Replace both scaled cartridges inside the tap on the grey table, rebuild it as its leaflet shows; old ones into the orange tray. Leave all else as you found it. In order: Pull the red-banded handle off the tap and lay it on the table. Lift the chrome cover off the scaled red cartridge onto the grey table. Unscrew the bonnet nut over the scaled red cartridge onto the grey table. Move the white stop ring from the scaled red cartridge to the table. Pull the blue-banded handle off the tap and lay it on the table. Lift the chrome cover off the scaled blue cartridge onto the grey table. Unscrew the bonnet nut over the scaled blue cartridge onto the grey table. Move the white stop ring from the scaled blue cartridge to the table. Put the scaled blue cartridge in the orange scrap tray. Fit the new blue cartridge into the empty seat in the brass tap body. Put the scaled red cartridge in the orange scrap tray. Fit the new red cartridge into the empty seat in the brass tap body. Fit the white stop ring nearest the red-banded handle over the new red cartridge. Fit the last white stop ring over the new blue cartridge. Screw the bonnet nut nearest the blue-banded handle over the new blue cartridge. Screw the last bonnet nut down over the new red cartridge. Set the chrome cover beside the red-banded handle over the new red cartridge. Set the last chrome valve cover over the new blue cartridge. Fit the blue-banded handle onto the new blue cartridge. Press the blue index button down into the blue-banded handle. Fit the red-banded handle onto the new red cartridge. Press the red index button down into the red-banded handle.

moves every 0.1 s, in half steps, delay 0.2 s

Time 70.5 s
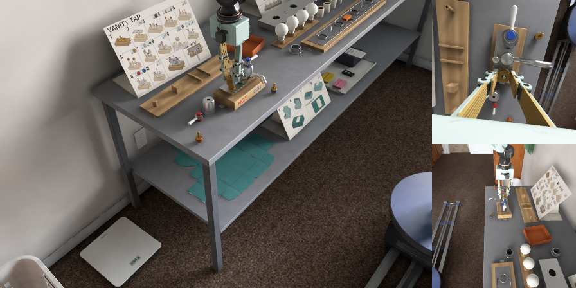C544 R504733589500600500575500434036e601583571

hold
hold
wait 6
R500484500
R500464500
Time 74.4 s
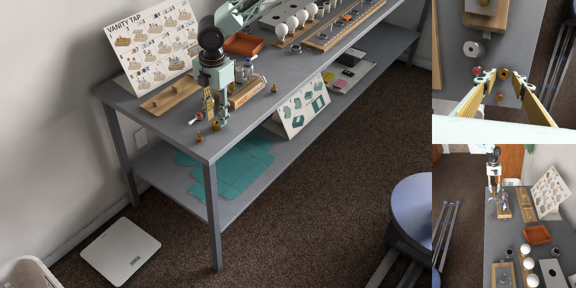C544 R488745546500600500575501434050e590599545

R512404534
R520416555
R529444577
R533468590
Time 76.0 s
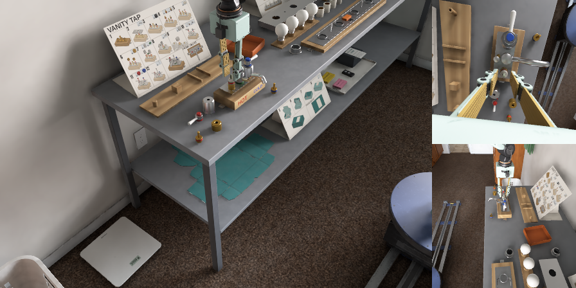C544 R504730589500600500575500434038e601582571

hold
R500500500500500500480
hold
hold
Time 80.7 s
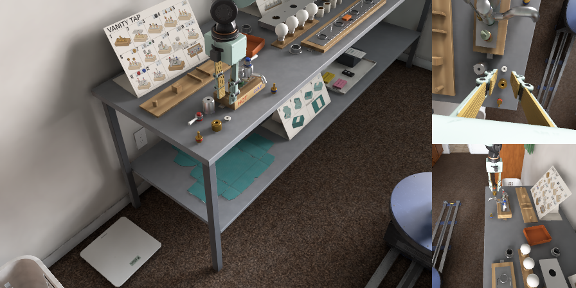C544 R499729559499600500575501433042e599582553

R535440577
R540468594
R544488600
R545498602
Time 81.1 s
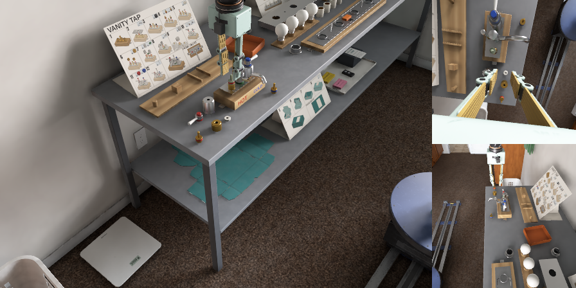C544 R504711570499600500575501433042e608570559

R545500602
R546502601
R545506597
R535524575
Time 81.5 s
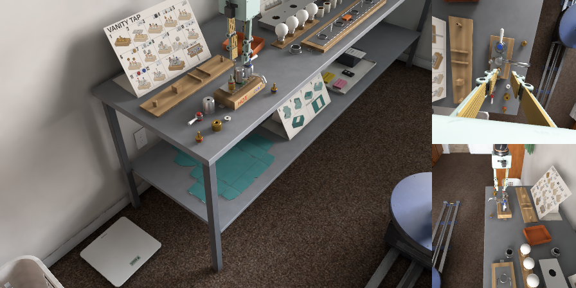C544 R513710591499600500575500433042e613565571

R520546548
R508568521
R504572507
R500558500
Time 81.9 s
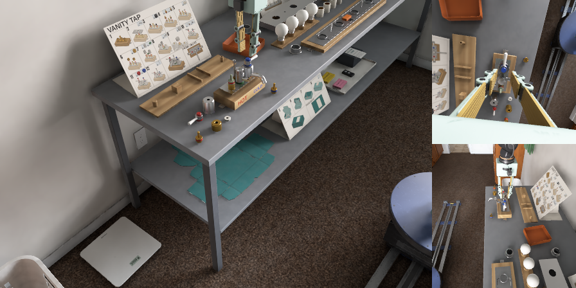C544 R520715607499600499575500433042e616565581

R499536498
R499516498
hold
hold
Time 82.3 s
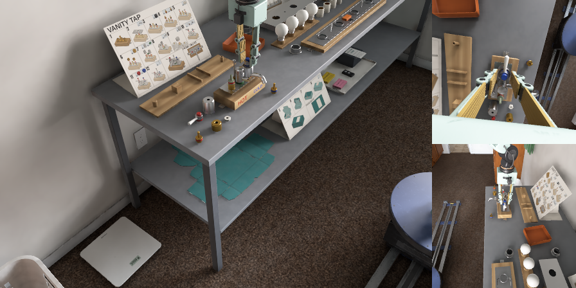C544 R521727608500600500575500433042e611571582

R500498500500500500473
hold
hold
hold
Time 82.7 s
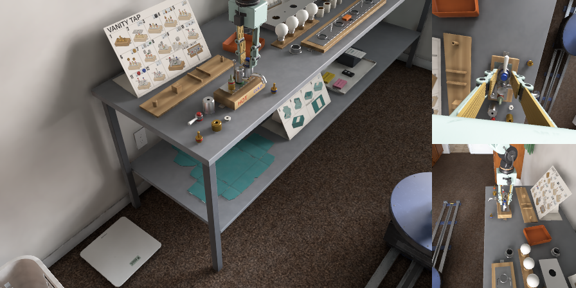C544 R521727608500600500575500433042e611572582

hold
hold
hold
hold
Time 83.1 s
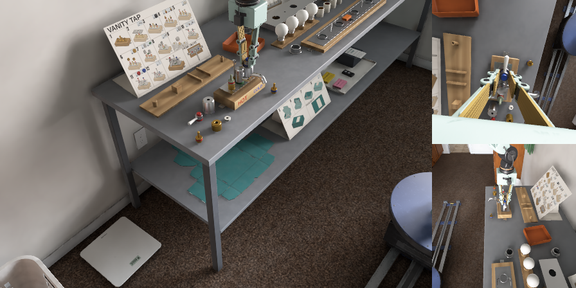C544 R521727608500600500575500433027e611572582

R500494500
R500490500
R500484500
R500480500
R500478500
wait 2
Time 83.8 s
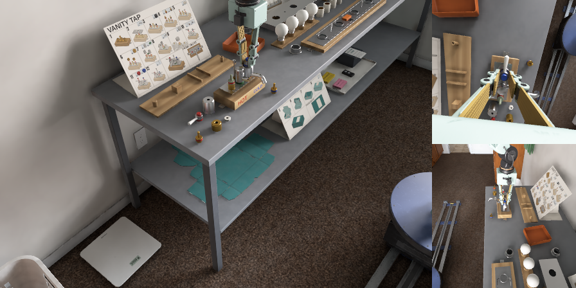C544 R520726608500600500575500433027e611571582

hold
hold
hold
R505484511
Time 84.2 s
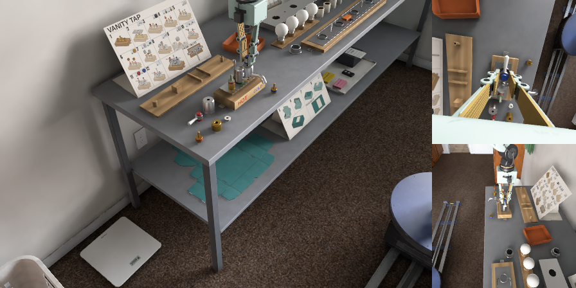C544 R521724608500600500575500433027e612570582

R512470528
R526472561
R536488587
R545498603
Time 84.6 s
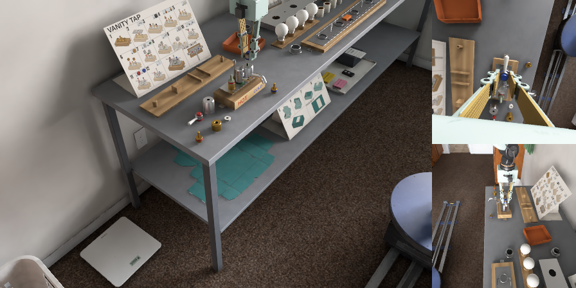C544 R522720612500600500575500433027e614568583

R546500605
R545512603
R543526598
R537554583
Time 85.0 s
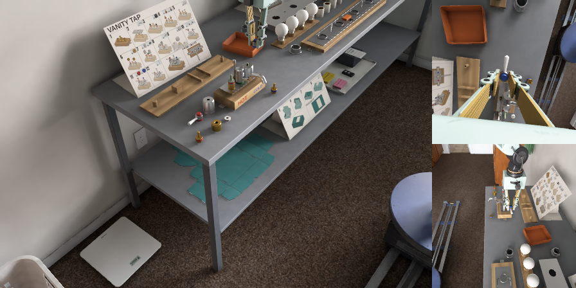C544 R531720633500600499575500433027e619567595

R527580563
R515604535
R506610515
R502600501
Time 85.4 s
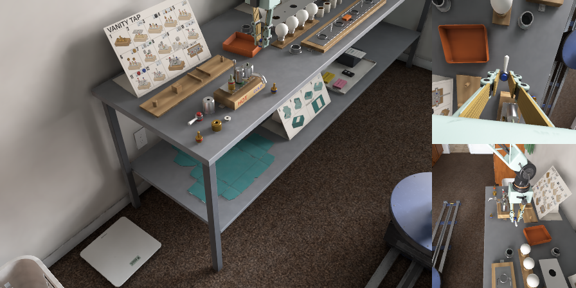C544 R538736650501600498575499433027e618576609

R499582498
R499552496
R499530498501500502515
R501512498
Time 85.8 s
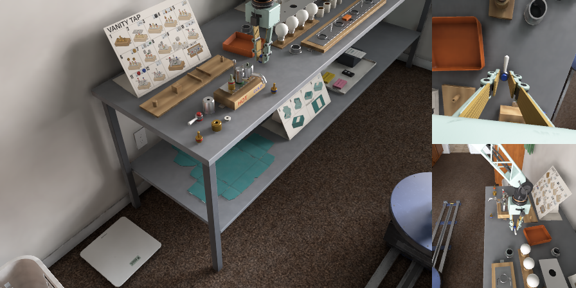C544 R539752650501600500575499433027e613585611

hold
hold
hold
hold
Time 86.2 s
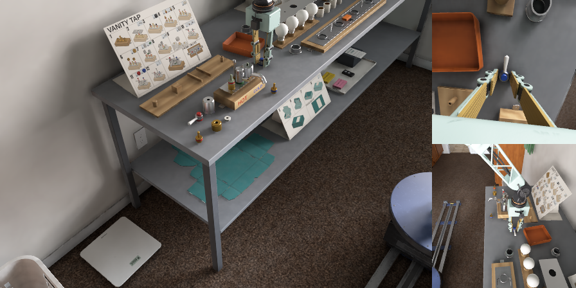C544 R539755650500600500575500433042e612587611

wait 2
R498480501
R500454500
R500422500
R500404500500500500518
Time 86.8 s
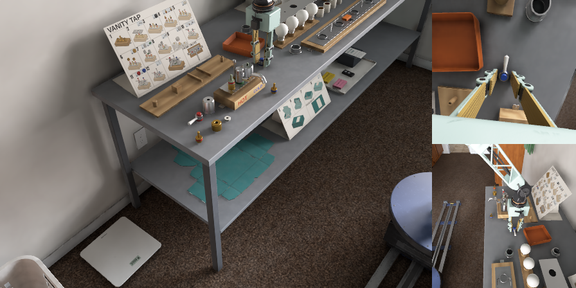C544 R539754650500600500575500433042e613586611

R498394494
R494394487
R485402469
R477414449
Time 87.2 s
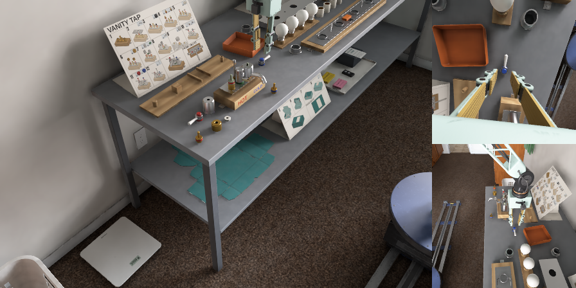C544 R539735650499600500575501433044e619574608

R467438424
R461464409
R456488400
R455498398
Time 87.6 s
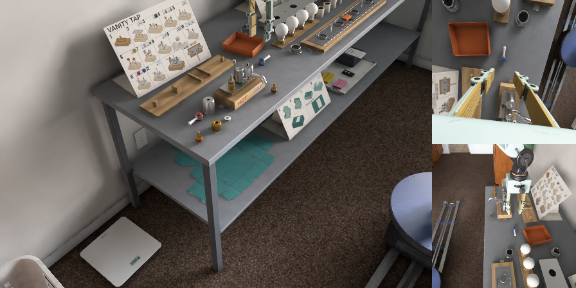C544 R534717640499600500575501433060e623565599

R458502400
R460508406
R469528430
R481552456
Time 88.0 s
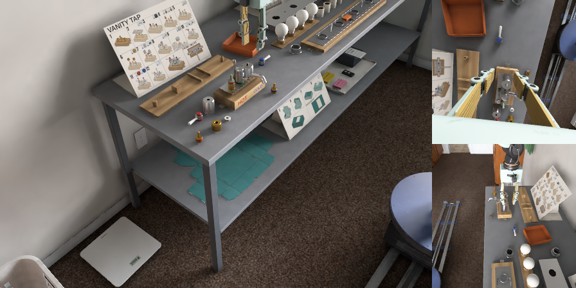C544 R525715619500600501575500433060e618565586

R492570481
R499570496
R501556502
R501536502
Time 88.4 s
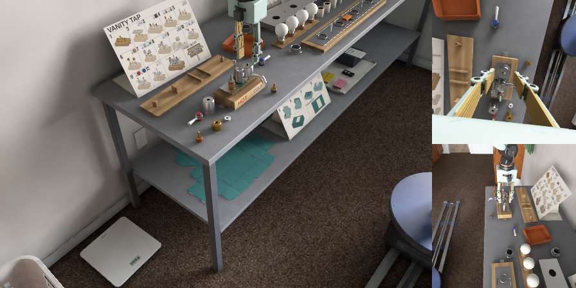C544 R521724608501600501575500433060e612570581

R500514500
hold
hold
R500498500500500500480
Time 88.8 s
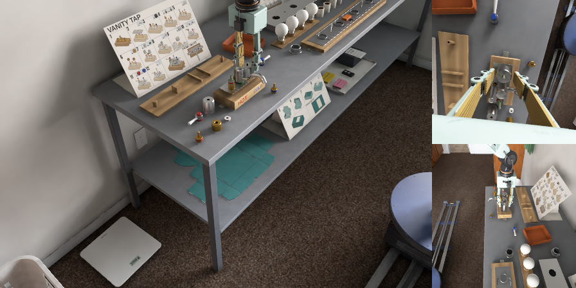C544 R521733608500600500575500433060e609575583

R500500500
hold
hold
hold
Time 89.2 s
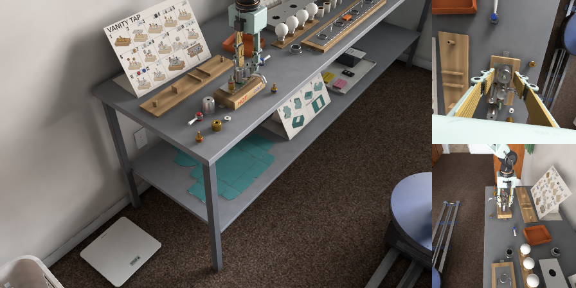C544 R521733608500600500575500433056e609575583

hold
R500500500500500500493
R500500500500500500504
hold
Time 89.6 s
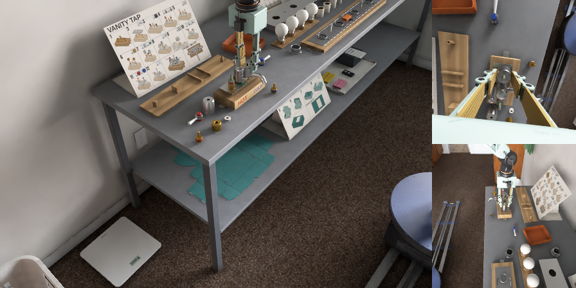C544 R521733608500600500575500433045e609575583

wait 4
R500480500
R500458500
R502430499
R500416500
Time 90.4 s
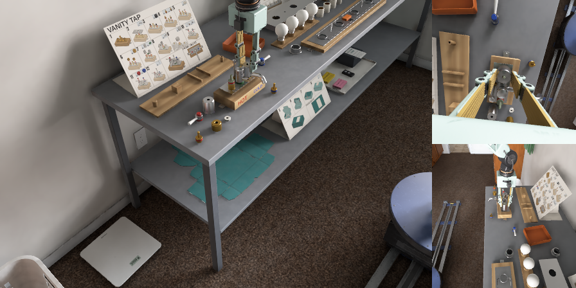C544 R521729608500600500575500433045e611572582

R501408502
R501414510
R507440540
R514468569
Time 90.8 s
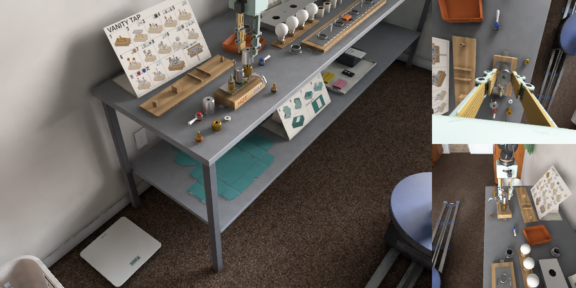C544 R521713608499600500575501433045e616565581

R519496592
R523514600
R521540594
R516564577
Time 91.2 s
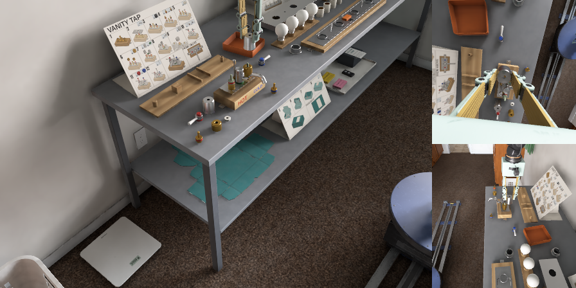C544 R524707623500600499575499433045e619563587

R511588551
R506600527
R503608510
R501606502
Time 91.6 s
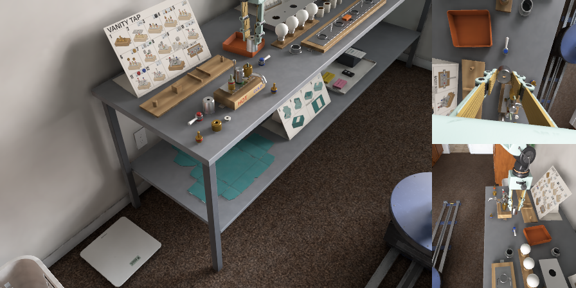C544 R527721637501600498575498433045e617571598

R499592498
R501572496
R501546498
R501528498501500502515
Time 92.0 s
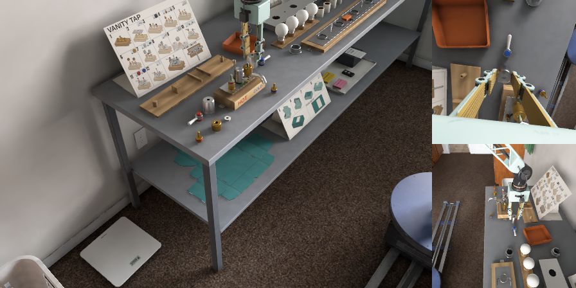C544 R527742638501600500575499433045e611582602

R500510500
hold
hold
hold
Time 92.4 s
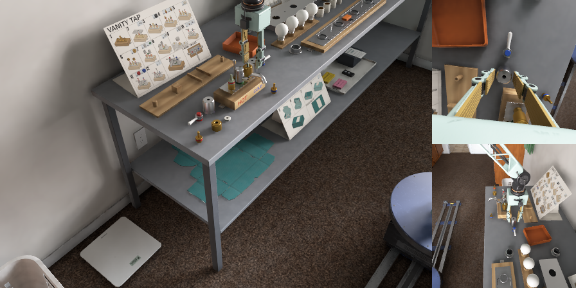C544 R527747638500600500575500433060e609585602

hold
R499476498
R499450498500502500485
R499418498500508500500
R498402494500518500500
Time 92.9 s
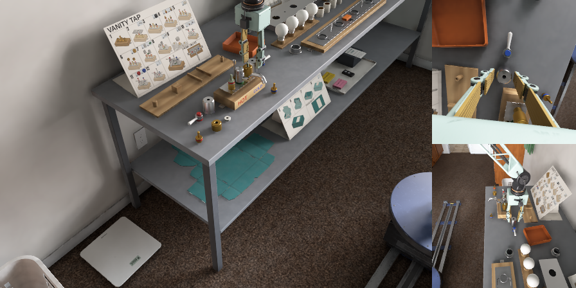C544 R527746638500600500575500433060e609584602

R496392480500528500500
R493396460499536498500
R485420434499540498500
R478446413499540498500
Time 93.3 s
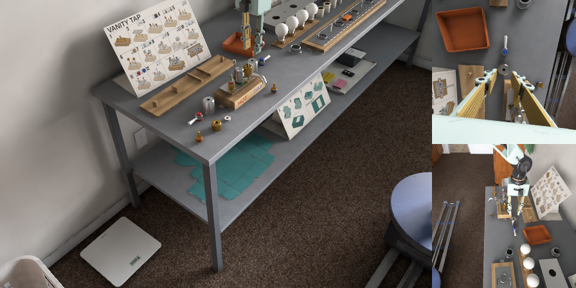C544 R527726636499600500566501425045e616573598

R478474396499540498500
R476500399499538498500
R484534423498532499500
R491558455498524499500
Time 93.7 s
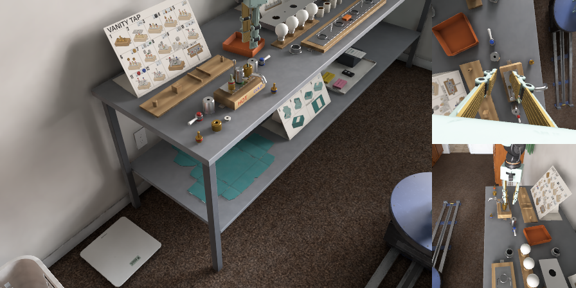C544 R523713619499600501541501409045e618565587

R497578482498514499500
R498580494
R501562502
R501538502
